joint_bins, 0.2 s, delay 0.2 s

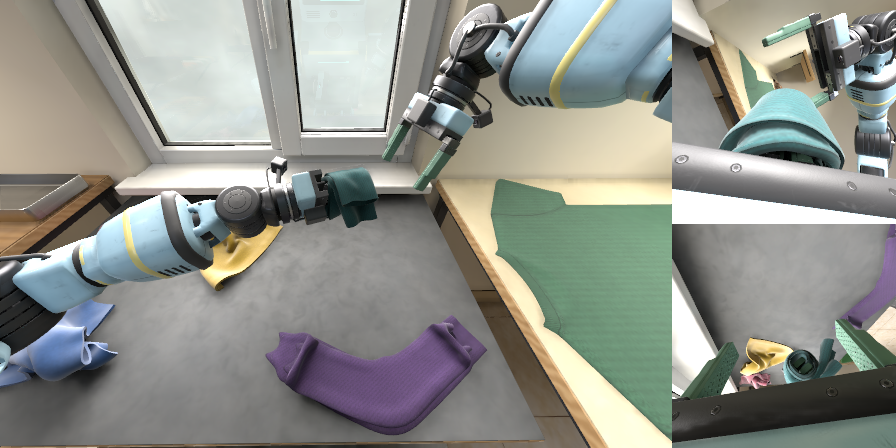R joints 152 20 -119 55 -34 85 98, 638 -133 390, -14 41 -90, -95 -32 0, 110. L joints 107 34 -76 101 142 -8 169, 594 -44 377, 32 -95 4, -54 -15 83, 3. Torso joints 258. Base. Head 0 43. Camera 241 0 610, 73 0 -68, 0 -100 0

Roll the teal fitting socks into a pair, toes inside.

128 128 128 128 128 128 128 255 122 127 132 127 133 127 131 1 128 128 128 128 128 128
